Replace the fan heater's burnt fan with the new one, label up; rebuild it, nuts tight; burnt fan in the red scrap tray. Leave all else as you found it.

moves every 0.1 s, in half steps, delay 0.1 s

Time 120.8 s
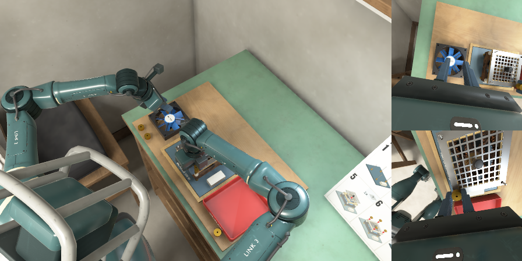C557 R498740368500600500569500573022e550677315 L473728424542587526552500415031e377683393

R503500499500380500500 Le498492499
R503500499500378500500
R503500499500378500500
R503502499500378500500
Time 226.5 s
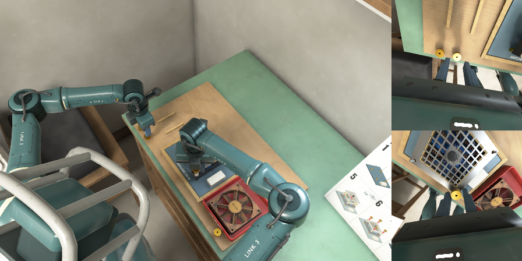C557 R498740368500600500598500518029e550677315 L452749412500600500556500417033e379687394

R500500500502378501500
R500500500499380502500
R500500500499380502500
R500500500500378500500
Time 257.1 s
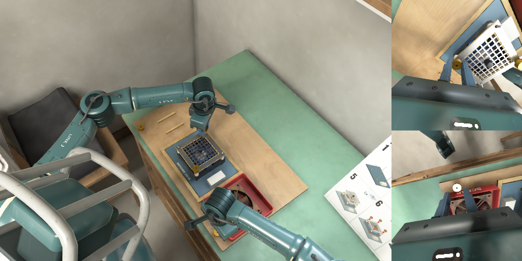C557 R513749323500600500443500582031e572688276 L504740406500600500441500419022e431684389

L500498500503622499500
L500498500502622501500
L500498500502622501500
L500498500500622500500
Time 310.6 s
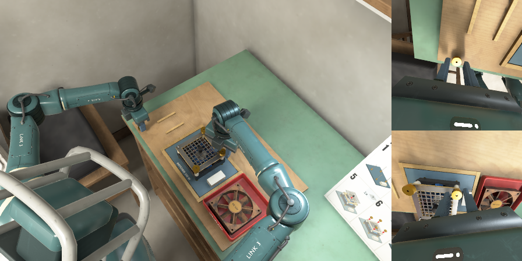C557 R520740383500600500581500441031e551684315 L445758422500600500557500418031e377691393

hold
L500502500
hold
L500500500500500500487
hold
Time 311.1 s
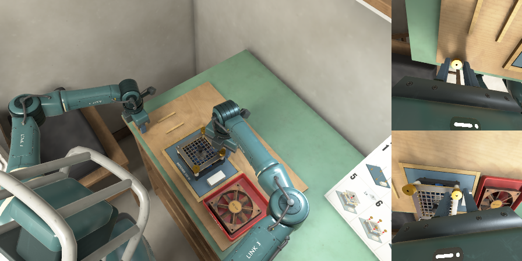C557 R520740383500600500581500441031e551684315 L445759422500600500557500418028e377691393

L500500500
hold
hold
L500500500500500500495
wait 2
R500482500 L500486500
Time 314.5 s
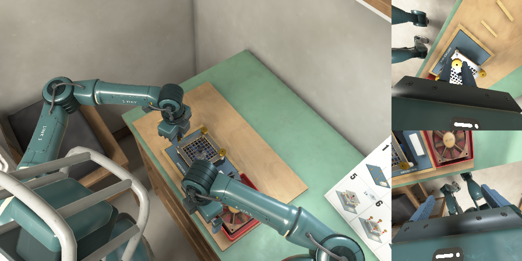C557 R502716325500600500558500419110e567668287 L483731391500600500552500586023e408677395

L499526502500492500500
L500522500500494500500
L501518498e503498499
L500514500e503498499
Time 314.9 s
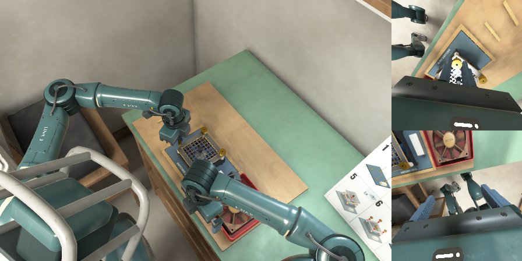C557 R502716325500600500558500419110e567668287 L483737391500600500548499588023e408678395

L500512500
R500500500 L500514500
L500514500
hold
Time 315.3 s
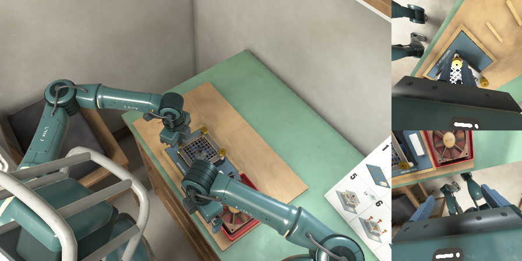C557 R502716325500600500558500419110e567668287 L483739391500600500548500588023e408679395

hold
hold
L500504500500534500500
L500504500500570500500
L500502500502596501500
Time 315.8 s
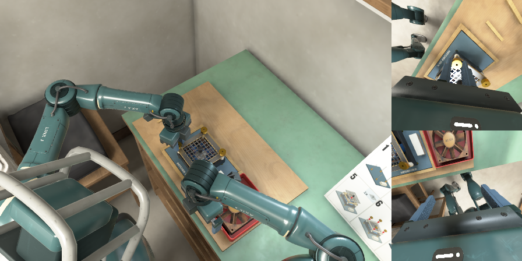C557 R502716324500600500558500419110e567669287 L483739391501600500562500579022e408680395

L499502502502612501500
L501502503502620501500
L501502503502622501500
L501502503502622501500
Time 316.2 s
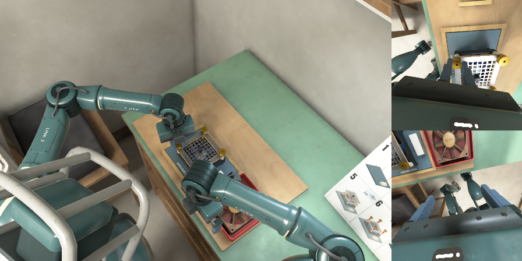C557 R502716324500600500558500419110e567669287 L482739390500600500600500508022e408681395

L502502501500622500500
L502502501501622498500e500498500
L502502501501620498500
L502502501503620499500
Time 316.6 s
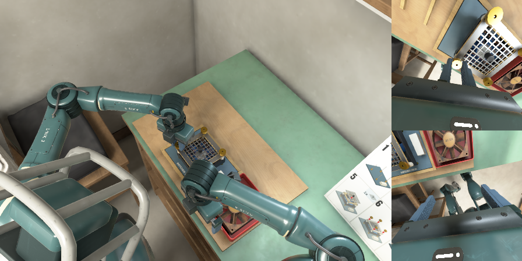C557 R502716324500600500558500419110e567668287 L482739391500600500560500420022e408682396

L502502501500622500500
L502502501500622500500
L503502499500622500500
L503502499501622498500
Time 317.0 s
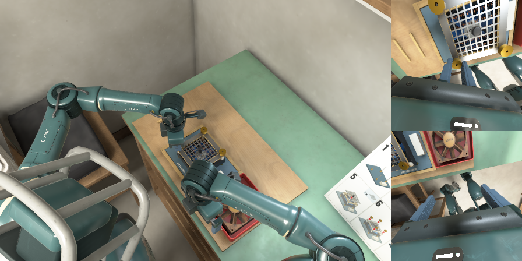C557 R502716324500600500558500419110e567668287 L482739391500600500486500401022e408683396

L503502499501622498500
L503502499503622499500
L503502499502622501500e503496499
L503502499500622500500
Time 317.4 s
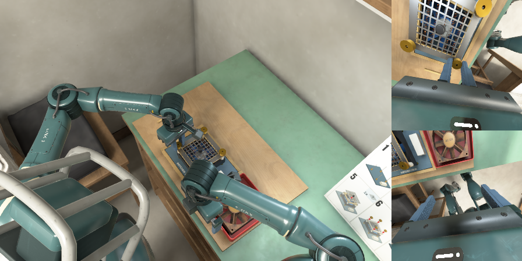C557 R502716324500600500558500419110e567669287 L482739391500600500409500459022e408683396

L503502499500622500500
L501502498500622500500
L501502498500622500500
L501502498502622501500
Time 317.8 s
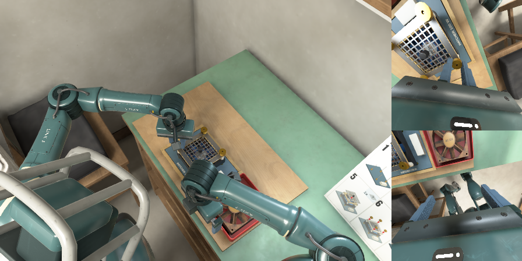C557 R502716325500600500558500419110e567669287 L482739391500600500411500546022e408684396

L501502498502618501500
L501502498500604500500
L501504498500586500510e500498500
L500504500500550500507
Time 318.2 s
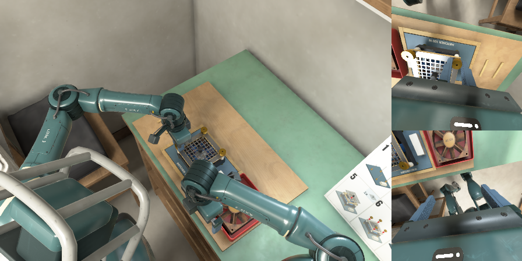C557 R502716325500600500558500419110e567668287 L483740391500600500462500592022e408684396

L500502500500518500500
L500500500
L500498500500494500500
L500500500500466500500
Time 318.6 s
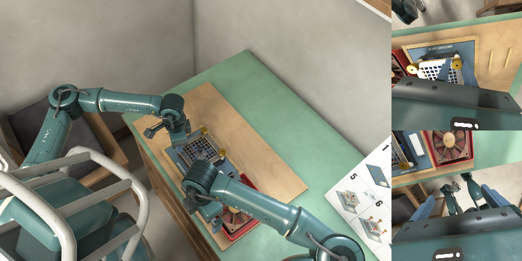C557 R502716324500600500558500419110e567668287 L483740391500600500476500597029e408684396

L500500500500434500500
L500500500500404500500
L500500500500388500500
L500500500498380499500
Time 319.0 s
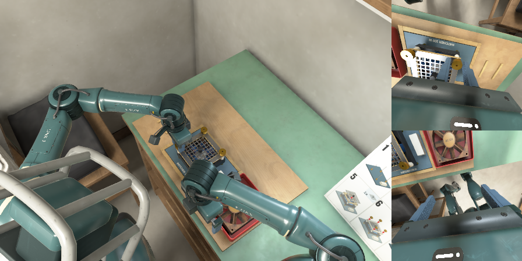C557 R502716324500600500558500419110e567668287 L483740391500600500429500570029e408684396

L500500500498378499500e500496500
L500500500498378499500
L500500500500378500500
L500500500500380500500
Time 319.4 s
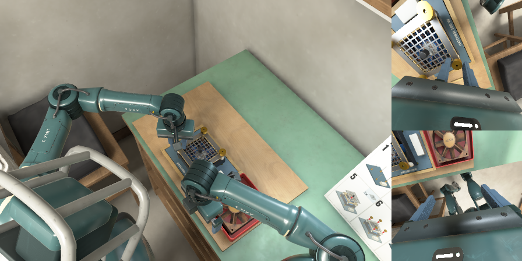C557 R502716324500600500558500419110e567668287 L483740391500600500401500488029e408684396

L500500500500380500500e503492499
L500500500498378499500
L500500500498378499500
L500500500500378500500
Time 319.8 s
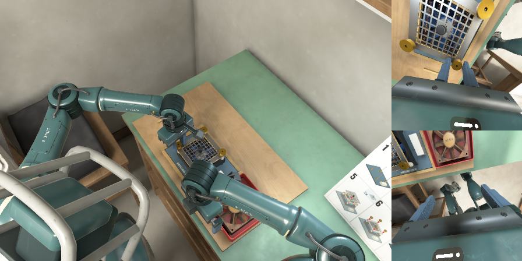C557 R502716324500600500558500419110e567668287 L483740391500600500447500415029e408683396

L500500500500378500500
L500500500500378500500
L500500500500380500500e496492500
L500500500500380500500
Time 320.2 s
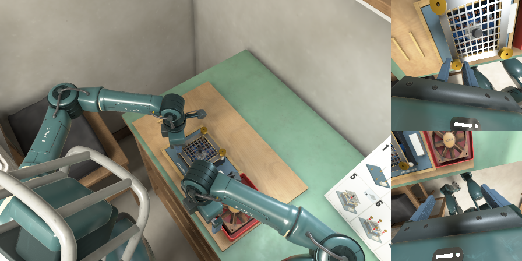C557 R502716324500600500558500419110e567668287 L483740391500600500544500410029e408682396

L500498500500378500500
L500500500498378499500
L500500500498380499500
L500500500500378500500
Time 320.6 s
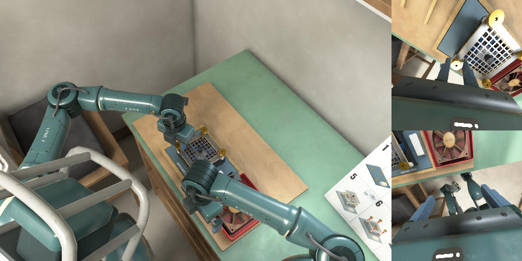C557 R502716325500600500558500419110e567668287 L483740391500600500597500478029e408682396

L500500500500378500500
L500500500500378500500e498488499
L500500500498382499500
L500500500500396500500
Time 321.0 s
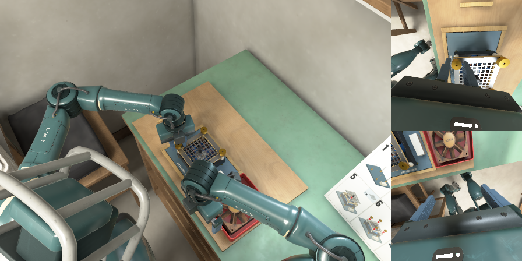C557 R502716324500600500558500419110e567669287 L483740391500600500579500562029e408680395

L500500500500414500489
L500500500500450500500
hold
L500500500500498500500
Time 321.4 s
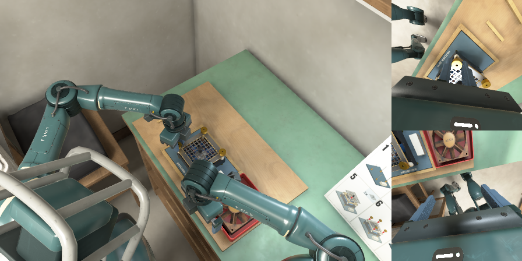C557 R502716324500600500558500419110e567669287 L483740391500600500548500588022e408680395

hold
hold
L500500500500534500500
L500500500500570500500
L500500500500596500500
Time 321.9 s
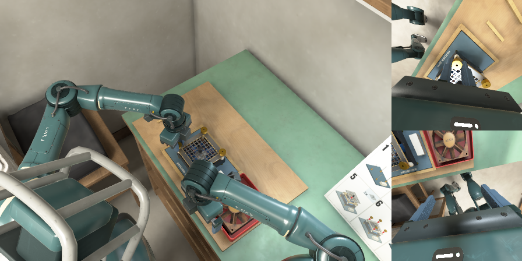C557 R502716324500600500558500419110e567669287 L483740391500600500562500579022e408680395

L500500500500612500500
L500500500502620501500
L502500501502622501500
L502500501502622501500
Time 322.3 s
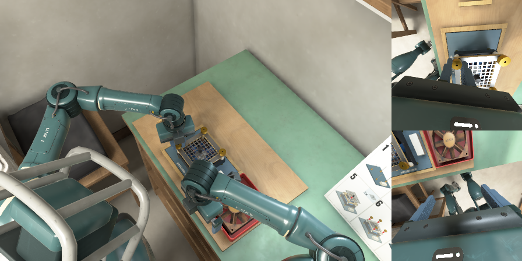C557 R502716324500600500558500419110e567669287 L482740390500600500600500508022e408682396

L502500501500622500500e500498500
L502500501500620500500
L502500501500620500500
L502500501501622498500
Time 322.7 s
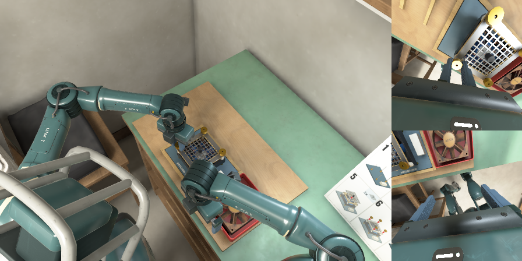C557 R502716324500600500558500419110e567668287 L482740391500600500560500420022e408682396

L502500501501622498500
L502500501503622499500
L503500499503622499500
L503500499500622500500
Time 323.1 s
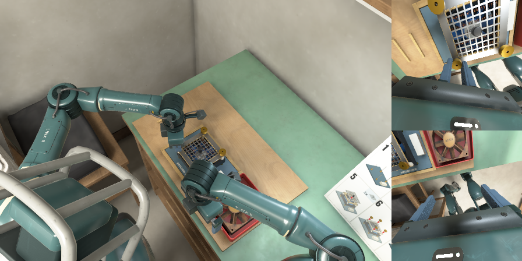C557 R502716324500600500558500419110e567668287 L482740391500600500475500403022e408683396

L503500499500622500500e503494499
L503500499500622500500
L503500499502622501500
L503500499503622499500
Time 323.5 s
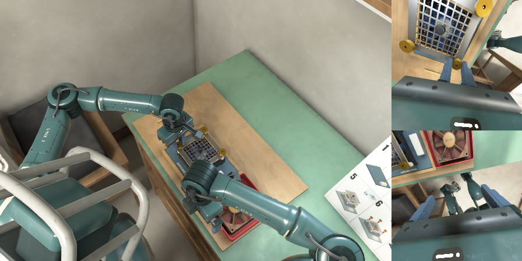C557 R502716324500600500558500419110e567668287 L482740391500600500409500459022e408683396

L501500498500622500500
L501500498500622500500
L501500498500622500500
L501500498500620500500
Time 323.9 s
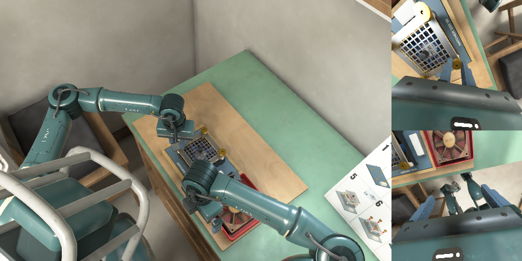C557 R502716325500600500558500419110e567668287 L482740391500600500407500536022e408684396

L501500498500618500500
L501500498502606501500
L500500500502584501510
L500498500500550500507
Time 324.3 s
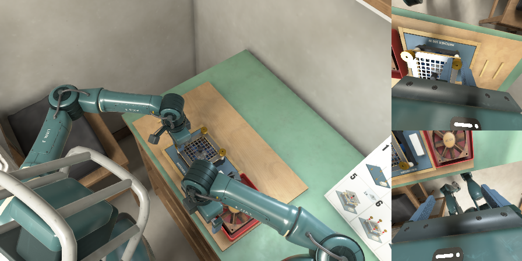C557 R502716325500600500558500419110e567668287 L483740391500600500468500595022e408685396

hold
hold
hold
hold
